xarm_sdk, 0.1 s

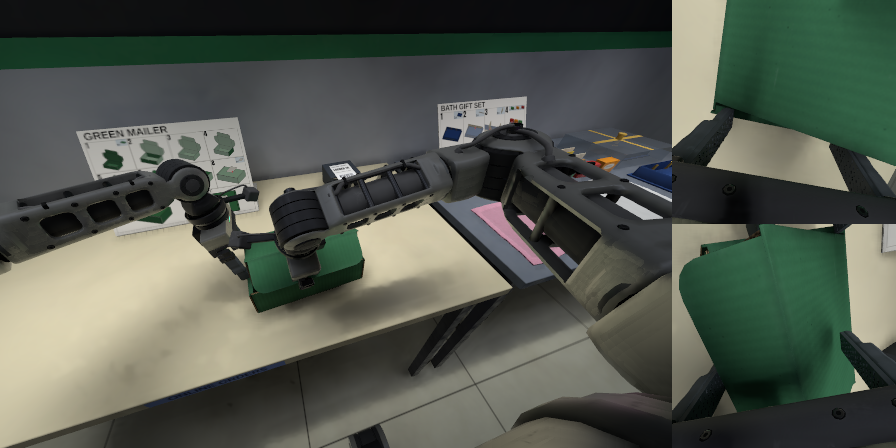R 435 -31 922, 49 4 -87, 87 7 49, 110. L 503 87 887, 2 -18 -98, -100 -8 0, 99. Base. Camera 119 -24 1282, 72 -21 -66, -28 -96 0
right.set_servo_cartesian([435.5, -31.4, 921.6, 150.3, -0.1, 94.6])
right.set_gripper_position(850)
left.set_servo_cartesian([503.0, 87.0, 886.8, -179.9, -10.4, -85.4])
left.set_gripper_position(767)
base.move(0.0, 0.0, 0.0)

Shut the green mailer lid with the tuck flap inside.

right.set_servo_cartesian([453.4, -30.4, 922.6, 149.9, 0.0, 94.7])
right.set_gripper_position(819)
left.set_servo_cartesian([502.3, 88.2, 880.9, -180.0, -10.0, -85.4])
left.set_gripper_position(768)
base.move(0.1, 0.0, 0.0)
